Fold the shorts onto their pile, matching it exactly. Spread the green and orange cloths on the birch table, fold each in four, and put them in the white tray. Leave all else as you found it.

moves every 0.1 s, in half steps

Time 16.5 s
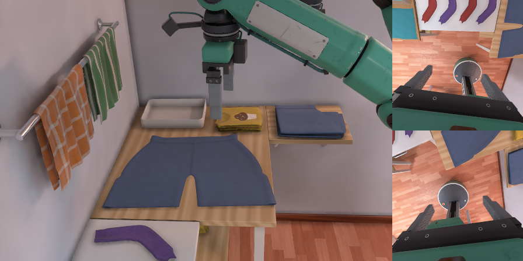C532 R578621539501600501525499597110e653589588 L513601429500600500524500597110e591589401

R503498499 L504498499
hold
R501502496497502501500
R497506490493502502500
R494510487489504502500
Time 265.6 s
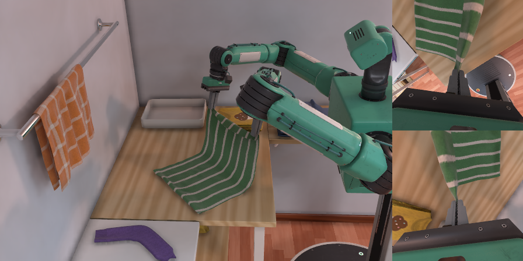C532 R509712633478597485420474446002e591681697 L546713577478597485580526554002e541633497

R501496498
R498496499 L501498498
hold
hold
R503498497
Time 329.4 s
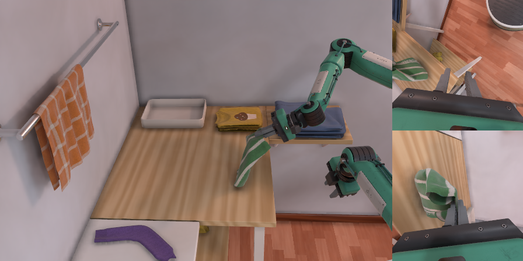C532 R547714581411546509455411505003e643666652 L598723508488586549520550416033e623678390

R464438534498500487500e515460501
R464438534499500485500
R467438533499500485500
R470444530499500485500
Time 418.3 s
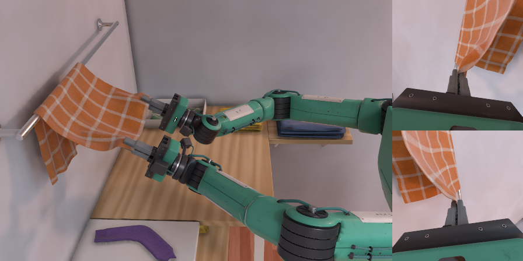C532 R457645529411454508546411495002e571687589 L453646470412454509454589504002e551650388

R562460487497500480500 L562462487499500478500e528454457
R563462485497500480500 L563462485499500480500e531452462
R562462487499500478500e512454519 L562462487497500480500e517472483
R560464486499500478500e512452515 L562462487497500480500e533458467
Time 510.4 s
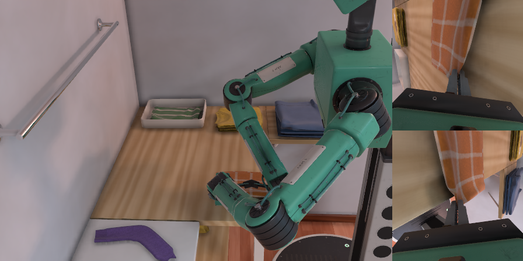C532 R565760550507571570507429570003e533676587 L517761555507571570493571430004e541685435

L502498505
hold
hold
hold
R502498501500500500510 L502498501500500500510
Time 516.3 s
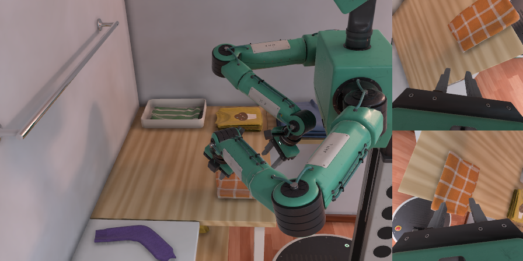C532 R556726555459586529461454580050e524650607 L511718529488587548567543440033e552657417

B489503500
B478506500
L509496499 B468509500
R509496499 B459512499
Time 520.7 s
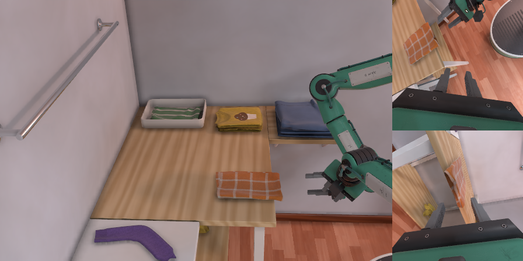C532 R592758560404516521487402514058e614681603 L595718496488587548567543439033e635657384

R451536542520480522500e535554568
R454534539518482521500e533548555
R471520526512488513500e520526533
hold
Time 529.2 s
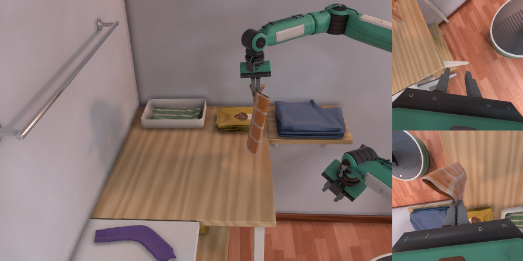C532 R552690613505600500401505510004e634631653 L595718496488587548567543439033e635657384

hold
hold
hold
hold
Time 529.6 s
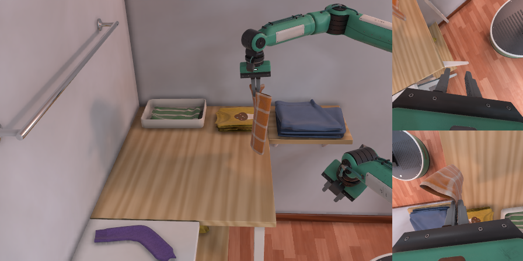C532 R552690613505600500401505510004e634631653 L595718496488587548567543439033e635657384

hold
hold
hold
hold
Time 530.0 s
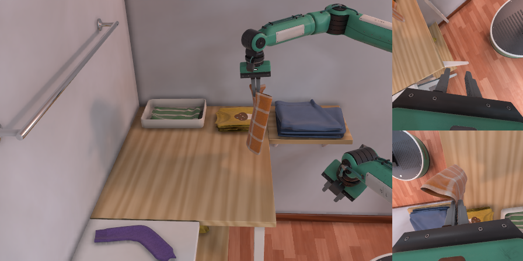C532 R552690613505600500401505510004e634631653 L595718496488587548567543439033e635657384

hold
hold
hold
hold
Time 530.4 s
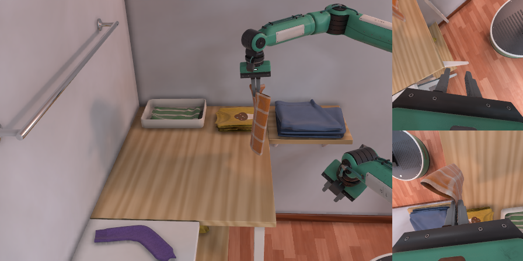C532 R552690613505600500401505510004e634631653 L595718496488587548567543439033e635657384

hold
hold
hold
hold
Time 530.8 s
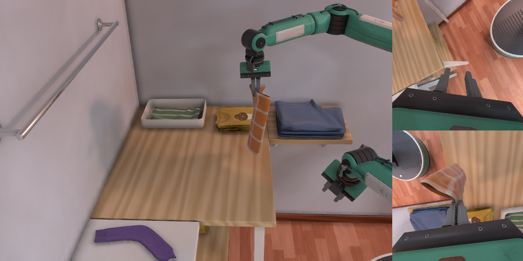C532 R552690613505600500401505510004e634631653 L595718496488587548567543439033e635657384

hold
hold
hold
hold
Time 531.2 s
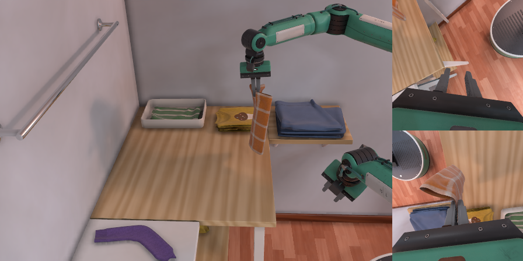C532 R552690613505600500401505510004e634631653 L595718496488587548567543439033e635657384

hold
hold
hold
hold
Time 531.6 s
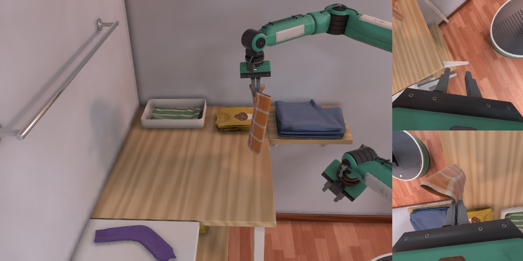C532 R552690613505600500401505510004e634631653 L595718496488587548567543439033e635657384

hold
hold
hold
hold
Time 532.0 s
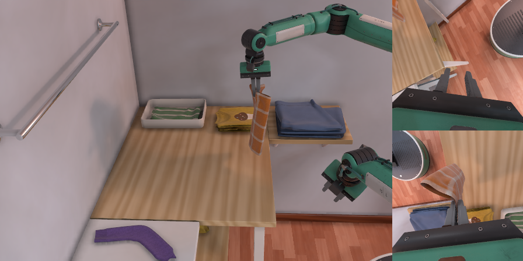C532 R552690613505600500401505510004e634631653 L595718496488587548567543439033e635657384

hold
hold
hold
hold
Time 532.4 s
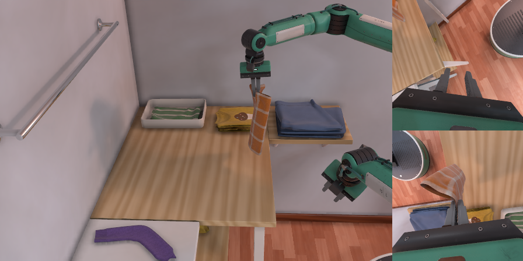C532 R552690613505600500401505510004e634631653 L595718496488587548567543439033e635657384

hold
hold
hold
hold
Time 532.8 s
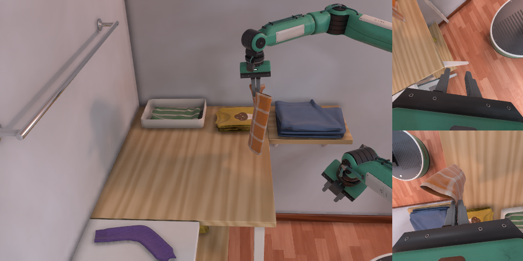C532 R552690613505600500401505510004e634631653 L595718496488587548567543439033e635657384

hold
hold
hold
B501500501
B505497505
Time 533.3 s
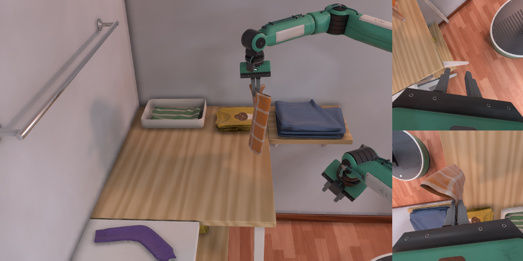C532 R552690613505600500401505509004e634631653 L595718496488587548567543439033e635657384

B512492512
B520487520
R499502504499500497500 B529482528
B537478535
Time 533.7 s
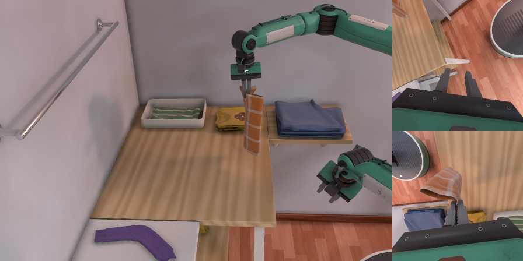C532 R540689609505600500400505504004e619632653 L589718495485587548570543443033e636657385

R499500502 B543475542
B548472547
B553469551
B556467554
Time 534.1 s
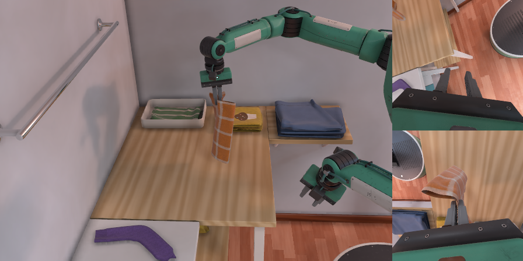C532 R511690597506600500401506491004e584632652 L575718491479587545577543453033e636657388

B559466557
B559467557
B558467556
B556468554
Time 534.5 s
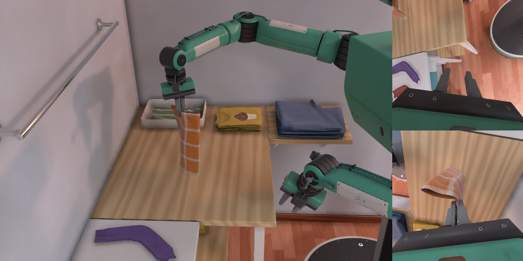C532 R478690578506600501404506474004e541632644 L558718484472587541584543467033e636657392

B553469551
B548472546
B542475540
B535479534
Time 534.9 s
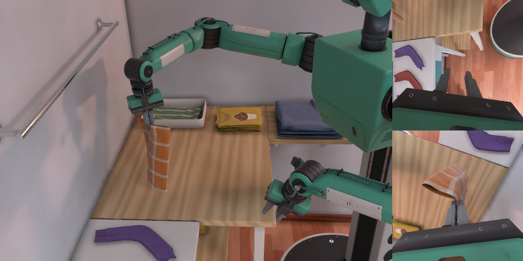C532 R453690558506600502408506461004e506632632 L546718476467587537588543479033e636657396

B527484527
B519489519
B511493511
hold
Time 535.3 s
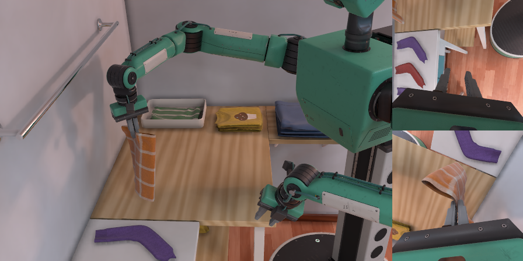C532 R443690548505600502411506456004e492631625 L541718471465587535589543484033e635657397

hold
hold
hold
hold
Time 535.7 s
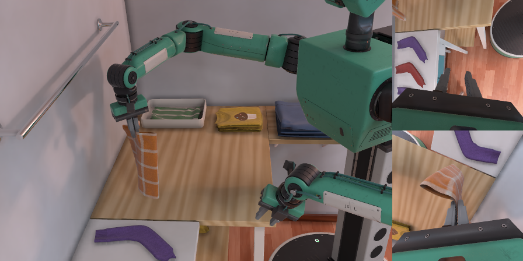C532 R444689548505600502411506456004e492632625 L542718471464587535589543484033e635657397

hold
hold
hold
hold
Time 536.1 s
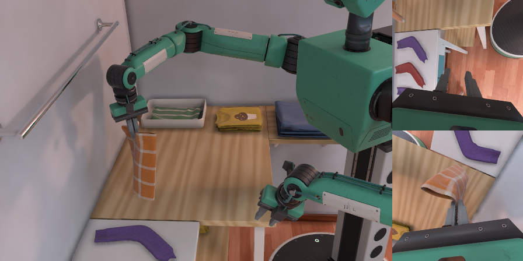C532 R444690548505600502411506456004e492632625 L541718471465587535589543484033e635657397

hold
hold
hold
hold
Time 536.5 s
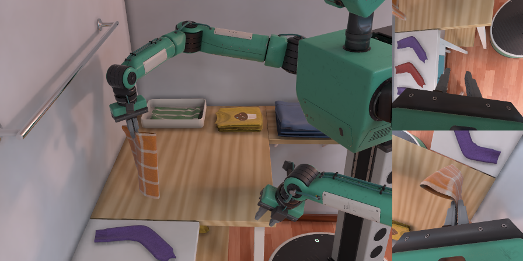C532 R443690548505600502411506456004e492632625 L541718471465587535589543484033e635657397

hold
hold
hold
hold
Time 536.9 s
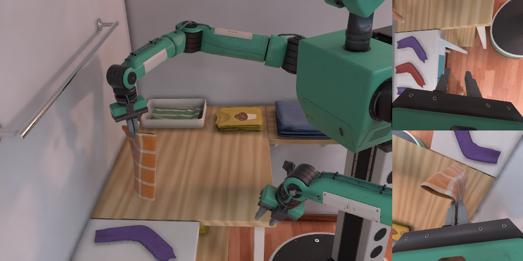C532 R444690548505600502411506456004e492632625 L541718471465587535589543484033e635657397

hold
hold
hold
hold
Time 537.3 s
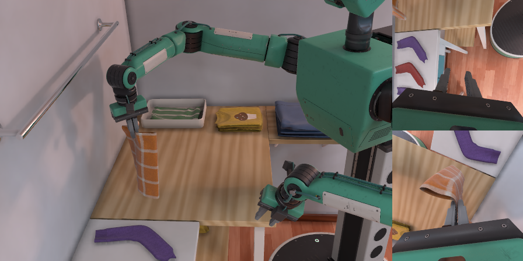C532 R443690548505600502411506456004e492632625 L541718471465587535589543484033e635657397

hold
hold
hold
hold
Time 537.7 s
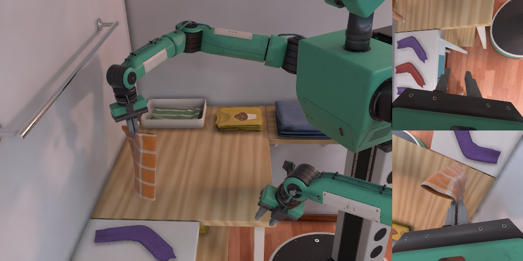C532 R443690548505600502411506456004e492632625 L541718471465587535589543484033e635657397

hold
hold
hold
hold
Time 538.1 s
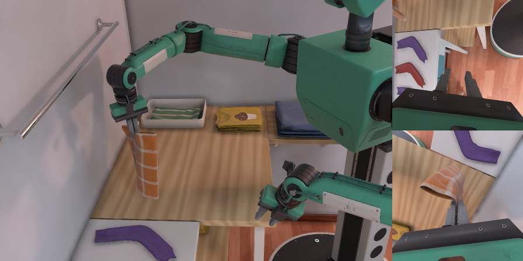C532 R443690548505600502411506456004e492632625 L541718471465587535589543484033e635657397

hold
hold
hold
hold
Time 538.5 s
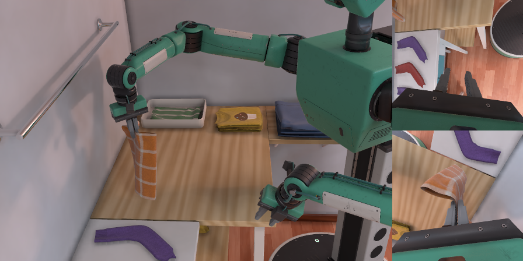C532 R443690548505600502411506456004e492632625 L541718471465587535589543484033e635657397

hold
hold
hold
hold
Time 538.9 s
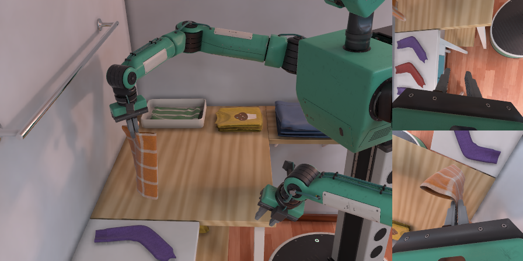C532 R443690548505600502411506456004e492632625 L541718471465587535589543484033e635657397

hold
R510498538501504498500 L492492521503498497500
R520498573501508496500 L484484539506496496500
R523496594499510496500 L480478550506496494500
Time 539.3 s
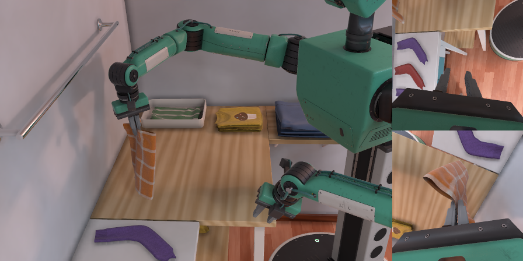C532 R445690554506600503409507458004e493632632 L539717475466587536590541486033e631658398

R523496594502510494500 L480478550506496494500
R523496589502510494500e524500568 L478480548506496494500
R524496585502510494500e527500567 L479482546508494495500
R526496586502510494500e530502569 L479480546508494495500
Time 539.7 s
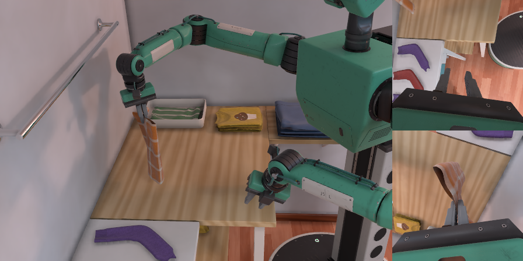C532 R450690574510599503407510465004e499633648 L535713485468586540592538491033e620658400

R525496588502510494500 L481478546508496495500
R523498589501510496500 L481478546508496495500
R524498587501510496500 L481480546506496494500
R525496588502510494500 L479482546506496494500e449494518
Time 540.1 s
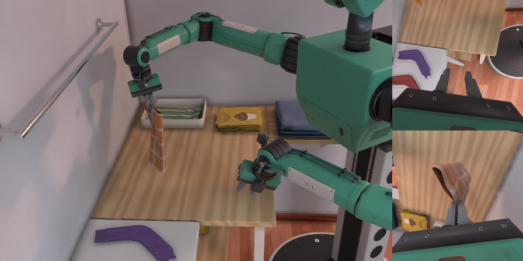C532 R455689592513599502405513473004e506635663 L530709495471585543594534496033e610658403

R524496587502510494500 L479480546508496495500e450492520
R524496587502510494500 L481480546508494495500
R526496586502510494500 L482480544508494495500
R526496586502512494500 L482480544508496495500
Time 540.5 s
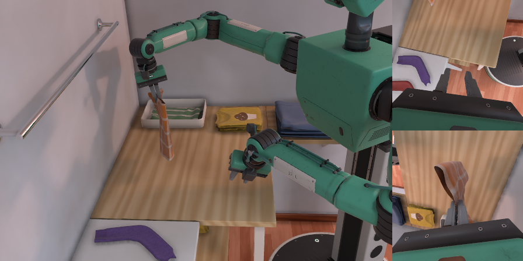C532 R459689611517599502404517480004e515638676 L525705505473584547596529502033e600656407

R524496585501512496500 L480478544506496494500
R524496585503510497500 L480480544506496494500
R524496585504510495500 L480480548508496495500
R520496586502508494500 L478480560508496495500e447498534
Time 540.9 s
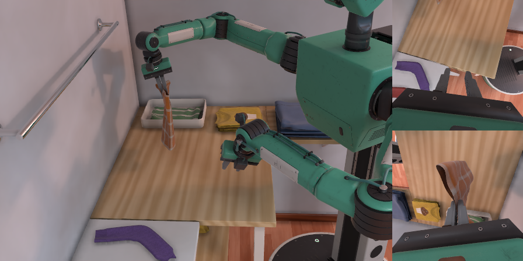C532 R464689629520598502403520488004e526642686 L520701515476583551597525506033e590656412

R515496586500508494500 L475480576508494495500e434492546
R513498588499508496500 L474482584509494493500
R513498588501508496500 L473482586509494493500
R515498588502506494500 L474480584508494495500
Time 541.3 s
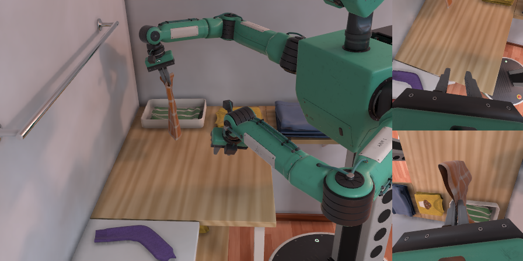C532 R466689648523597501403523494004e534646693 L514697532478581555598519511033e576655423

R513498586502506494500 L474480582508496495500
R513498586501508496500 L474480584508496495500e443496564
R513498588499508496500 L474480584509494493500e446498566
R515498588499506496500 L473480586511494493500e450498567
